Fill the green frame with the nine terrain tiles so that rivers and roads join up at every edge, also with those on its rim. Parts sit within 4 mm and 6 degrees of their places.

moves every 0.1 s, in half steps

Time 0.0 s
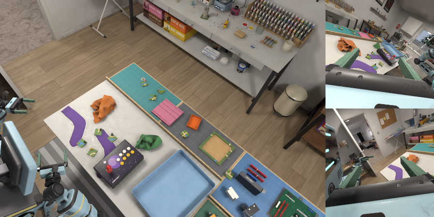C556 R371797372470507595594517529110e430853297 L300832469600506499501471404110e222893432

hold
R500496500 L500496500
R499484498e497484500 L499484498e497484500
R496468498e496468498 L499466498e497468500
R498454497502500499500e495456496 L499454498502500499500e498456501
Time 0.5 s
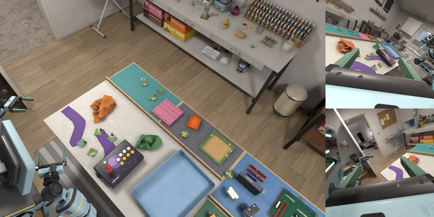C556 R371792372470507595594517529110e430850297 L299827468600506499501471404110e222890432

R499446498e494450499 L500446500e496450505
R500446500e494450499 L500448500e496450505
R498454501e495456496 L500454500e498456501
R500456500e494458495 L500456500e499456498
R500454500e493456493 L499454498e497454500
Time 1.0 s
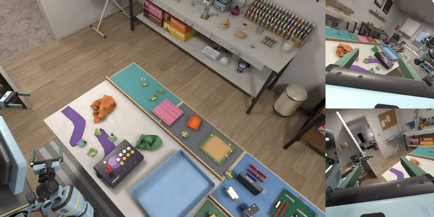C556 R371778372469507595594516529110e428837297 L299813468600506499501471404110e221877433

R499456498e494458492 L499456498e498456497
R500458500e493458490 L498458501e498456497
R501460502e492460489 L501460502e498456497
R504466502e491466487 L501466502e498460494
R504478502e488478484 L501478502e498468487
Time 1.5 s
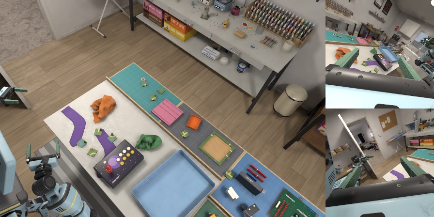C556 R371768372469507595594517529110e426826294 L299803468600506499501471404110e221865432

R505496504498500501500 L504494502498500501500
L504502502
hold
L497496500
R499496498
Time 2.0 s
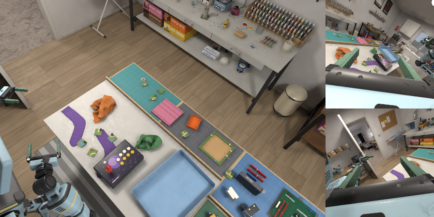C556 R371768372469508595594517529110e425825293 L300803469600506499501470404110e220863431

R503502500500502500481 L503502498500500500485
R523536508492510503500 L526530489496498505500
R545578515483520507465 L554562479492498513473
R557598518478526511500 L569578473490498517500
R560600519477528509476 L572582471491498519483
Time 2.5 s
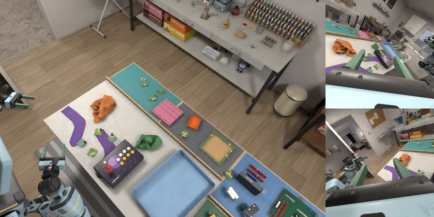C556 R381784375483518597596525512066e425831287 L311816464599516500505465406072e220865428

R557602518475528506500 L570584470492498520500
R556602517473526504484 L568584471495498521484
R556602517472524503500 L569582473498500521500
R559604517470524502494 L571584472499500523489
R559604517470524499500 L569582473500500524500
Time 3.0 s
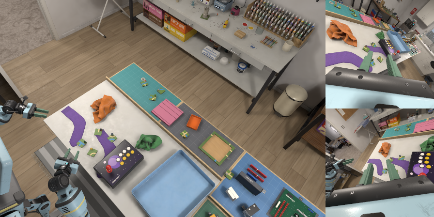C556 R396812380505542591594528482036e424839281 L331840457594535500514464408039e218862430

R558602515469524498500 L568582471500500524496
R555600512468522496500 L566582472503502525500
R553596512469520495500 L566580472507502524500e547484542
R553596512468518493500 L567580474510502525500e569514532
R554596511469518490500 L567582474510502525500e586538520
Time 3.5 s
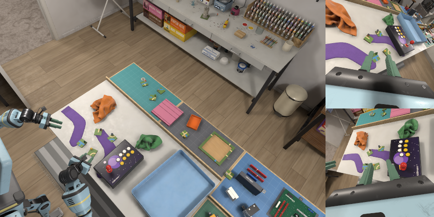C556 R411838384523565572590515459036e423842283 L349862449583556501520473406035e228857440

R554596511467518489500 L569582476513504525500
R551596510467516489500 L569582473515504524500
R535560507479510491500 L567578474516504523500
R514524502 L567580474519506523500
L561572476520506520500
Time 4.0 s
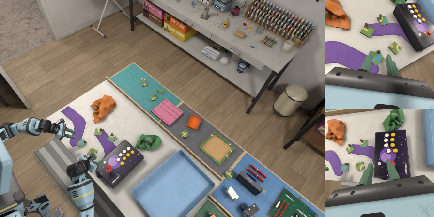C556 R420854386534575557586500449036e422844288 L367884443569572508519492402035e254869441

L552562480519506516500
L531538488513504511500
L512514496
hold
hold
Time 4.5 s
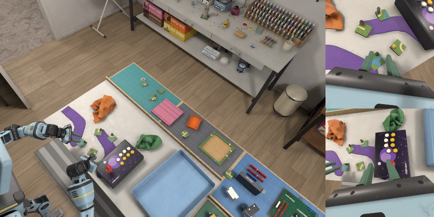C556 R420854386534575557586500449036e422844288 L373891441564576512517500402035e264873438

L512530506499498498500
L525558511499496498500
L527564507499496498500
L521548505
L512536504
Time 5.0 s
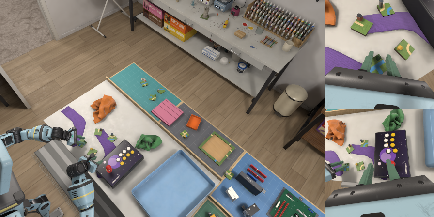C556 R420854386534575557586500449036e422844287 L378904443565575513520500402035e266877435

L507526503
L504514499
hold
hold
L498500501500500500465
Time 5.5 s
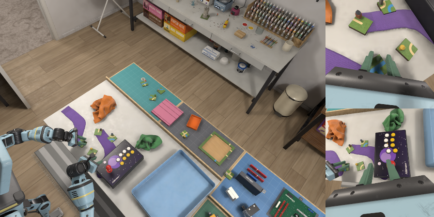C556 R420854386534575557586500449036e422844287 L379906443565575513520500402034e267878433

hold
L500500500
hold
hold
hold
L500484500
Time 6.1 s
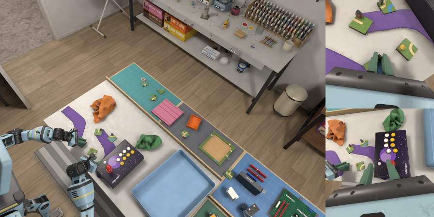C556 R420854386534575557586500449036e422844287 L379907443565575513520500402012e267878434

L500466500
L501444502
L498430501500498500500
L493424497501492502500
L487432495501486502500
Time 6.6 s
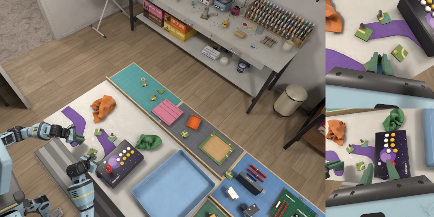C556 R420854386534575557586500449036e422844287 L378894443565575514521500402012e269874437

L485434493500482500500
L487438495500482500500
L490462497
hold
L500500500
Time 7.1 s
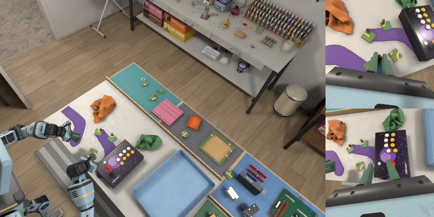C556 R420854386534575557586500449036e422844287 L375880441562575522533500405012e272872439

hold
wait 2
B500501499
B502504497
B504508493
L500500503 B506513489
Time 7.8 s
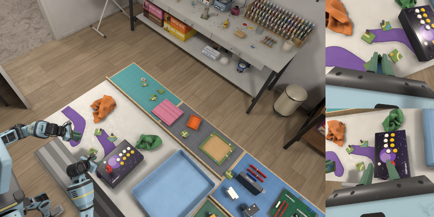C556 R421854386535575556585500448036e421844288 L376880442562575521531500405012e273872440

B508517486
B510521483
B511524479
B513527476
B515531474
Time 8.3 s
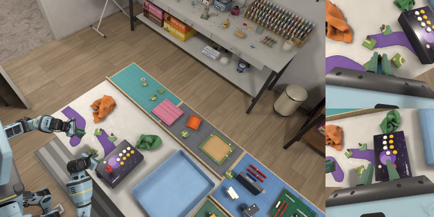C556 R422854390539575554581500441036e416844292 L382879449564575516524500403012e279872454

B516533472
B517535471
B517536469
B518537468
B518538468
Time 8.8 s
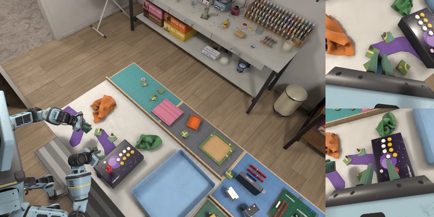C556 R425854396545575549574500433036e408844299 L392880459565575509513500401012e289872475

B519538468
B518537468
B518536469
B517534471
B516533472
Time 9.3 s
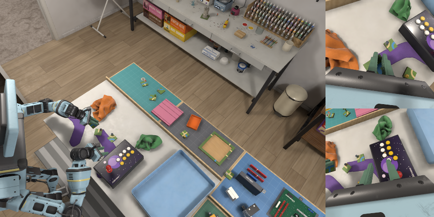C556 R429854402550575543566500425036e400844307 L403880469566575501501500400012e303872496

B514530474
B513528476
B511524480
B510521483
B508517486
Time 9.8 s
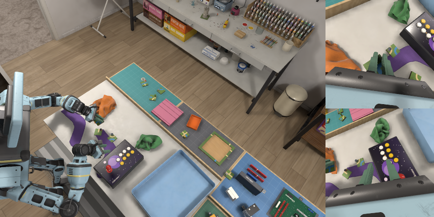C556 R432854405553575539559500420036e395844314 L412880474566575496493500400012e315872510

B506513489
B504508493
B502504496
hold
hold
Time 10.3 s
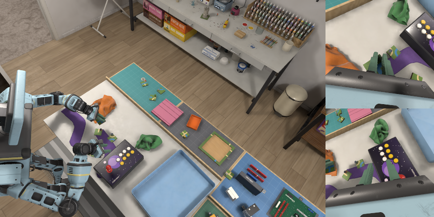C556 R432854406554575538558500418036e394844315 L414880475565575494491500400012e318872514

hold
hold
R470528514500492500500 L542512490500508500500
R443554526500482500500 L584526480500516500500
R432568532500476500500 L603532476500520500500
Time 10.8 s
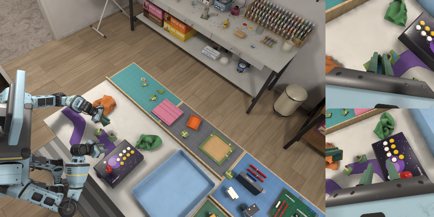C556 R425862409551575542565500424036e392848315 L425883472564576490484500401012e324871511

R432566532500472500500 L601530477499520498500
R427566532500470500500 L601528477499520498500
R427564532500468500500 L599532476499520498500
R424562532500468503500 L588544479500518500500
R426562531498468501500 L573558482500514500500
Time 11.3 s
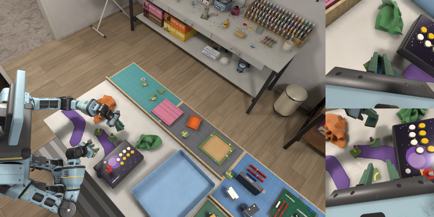C556 R405879418536576554583500445036e387858314 L450894467562576478467499406012e341866499

R427564532500472500500 L542564490
R430564530500476500500e482530506 L515564497500502497500
R438558527500480500500 L500550500
R452546519500484500500 L500530500
R473528510 L500516500
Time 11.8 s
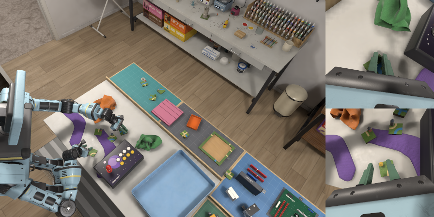C556 R389894425525576560592500461036e382866316 L454906466562575477465500406012e344867493

R492510503 L500510500
L500504500
hold
hold
L500504500500500500515
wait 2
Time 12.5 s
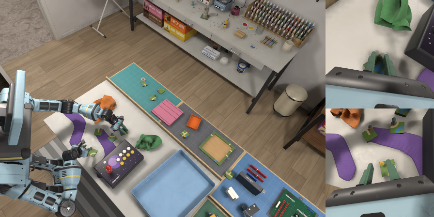C556 R389894425525576560592500461036e382866316 L454907466562575477465500406022e344867493

hold
R502510503 L497480500
R509532509500498500500 L492448503
R509542513 L485430506501502502507
R506538513 L475438506501506502500
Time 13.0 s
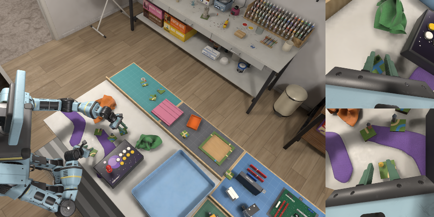C556 R391899426525576561593500462036e381868317 L452898466562575477465500406033e343865496

R504530509 L467450506501508502500
R503524505 L465456506500510503500
R502514503 L473464504498508501500
L488482501500504500500
hold
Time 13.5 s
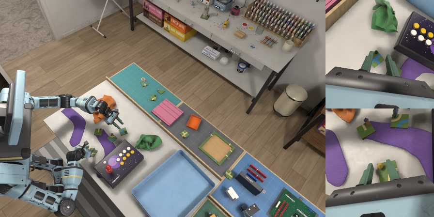C556 R391905428525576561593500462036e379870318 L445888467560576473459500409034e340864503

hold
R500498500500500500464
hold
hold
hold
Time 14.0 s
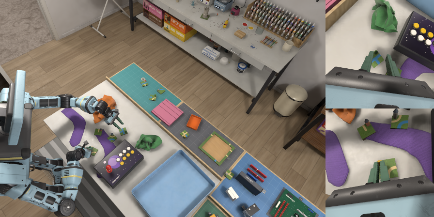C556 R391904428525575561593500462006e379870318 L445888467559576473459500409034e340864503

hold
hold
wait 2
R500500500500500500527
hold
hold
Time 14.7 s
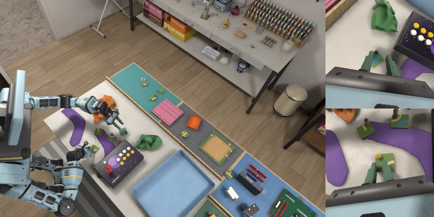C556 R391904428525576561593500462025e379870318 L445888467559576473459500409034e340864503

hold
hold
hold
R499482498 L478504501500496500500e483518504
R498448494e518478497 L442510502500488500500
R509426481501498502504e526460484 L415516502500482500500
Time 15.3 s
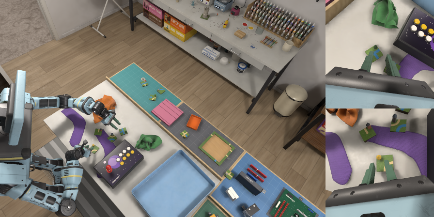C556 R391900427525576561593500462027e381868318 L440889467560576475462500407034e336867504

R533426464501496502500e525448463 L406516503499480498500
R550438450500492500504e522444448 L407520500500480500500
R558436447500490500500e517440444 L410518501500480500500
R556436448500490500500e510440449 L410518501500480500500
R556434448500492500500 L408518502500480500500
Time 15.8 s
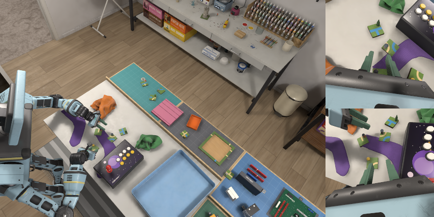C556 R405879414520575563595500470035e386853306 L412894468565575488482500402034e315876511

R554436449500492500500 L412518501498482501500
R556436448500492500500 L427516501498484501500
R544450459500492500500 L451510500500488500500
R522476479 L478504501
hold
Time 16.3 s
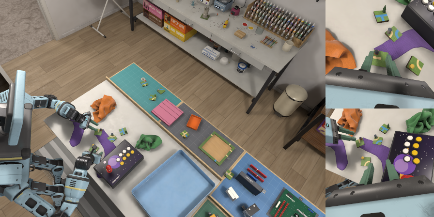C556 R414867404516575564597500475035e386843297 L398897468566575495492500400034e302880512

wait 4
R500502500
hold
R500502500
hold
hold
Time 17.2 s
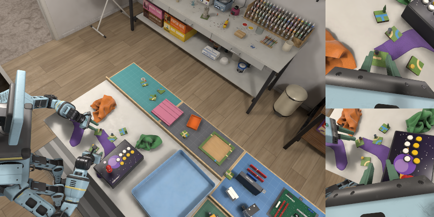C556 R415868404516575564597500475035e386843297 L399897468566575495492500400034e303880512

L517516507
L535532512501500502500
L533538508
R500500500 L518534502
L507528500
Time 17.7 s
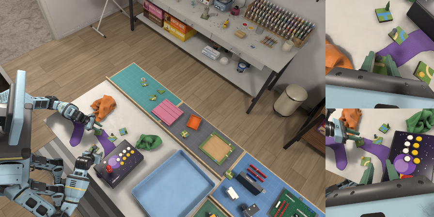C556 R415868404516575564597500475035e386843297 L404904469565576495492500400034e305881510

L504520499
L504512499
L502504499
hold
L498500501500500500466
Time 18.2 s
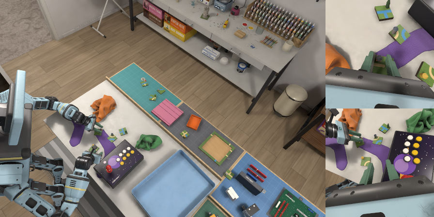C556 R414868404516575564597500475035e386843297 L405907469565576495492500400034e304882510

hold
hold
hold
hold
hold
L500484500
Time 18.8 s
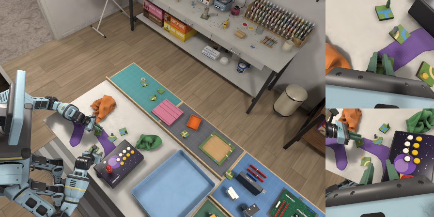C556 R414868404516575564597500475035e386843297 L405907469565576495492500400015e304882510

L500466500
L501444502
L505434504500498500500
L524452520500486500500
L546480536498472501500
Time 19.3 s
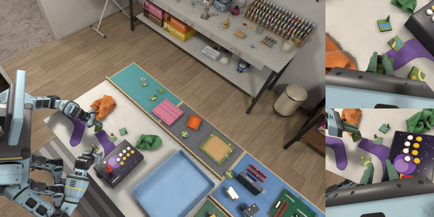C556 R414868404516575564597500475035e386843297 L408894472565576500499500400015e310879511

L557496545498464501500
L559498544500464500500e548494478
L557496545502464499500e551480493
L555496547502466499500e553468502
L555496547500466500500e554462501
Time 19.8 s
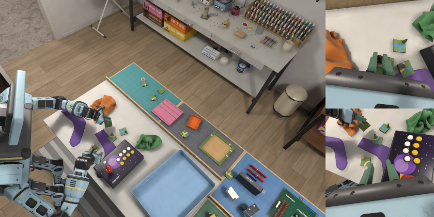C556 R414868404516575564597500475035e386843297 L424893485562576521532500405015e323876507

L556496544500466500500e557456501
L556496544500466500500e559454500
L553500543500466500500e557454494
L549516541500468500500e551458486
L542536534500472500500e542468483
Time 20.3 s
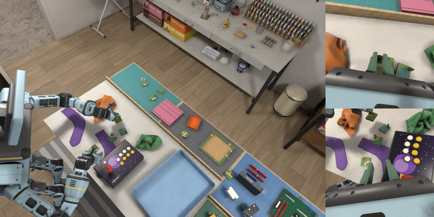C556 R414868404517575564597500475035e386843297 L438895496552576539560500420015e338864505

L526552519500484500500e526478491
L509558506e511486502
L500544500500500500500e502492506
L497530500e501496504
L499516498e501496504
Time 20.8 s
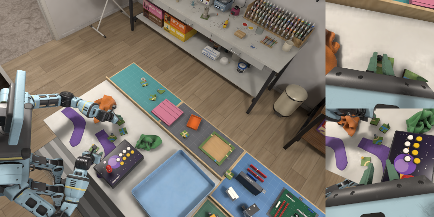C556 R414868404516575564597500475035e386843297 L440906498550576541564500423015e342860505

L500508500e502492503
L500504500e502494503
hold
hold
hold
L500504500500500500512
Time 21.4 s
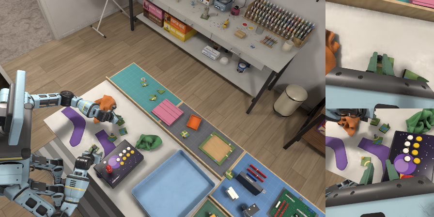C556 R414868404516575564597500475035e386843297 L440906498550576542564500423015e342859505

hold
L500504500
hold
R495504503 L499494498
R473528521500504500500 L495464496e504474517
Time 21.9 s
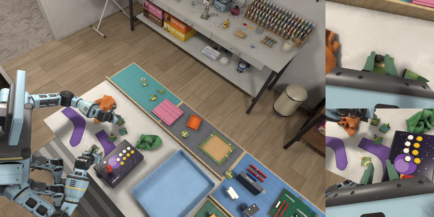C556 R414869405517575564597500475035e386843297 L440906498550576541564500423027e342859505

R449554542500508500500 L490436493500502500506e506452533
R437566552500510500500 L478438476500516500500e492460540
R435568554500510500500 L467460460498530501500e476480542
R436566551500510500500 L462468453498536501500
R437566550500510500500 L462468451500538500500
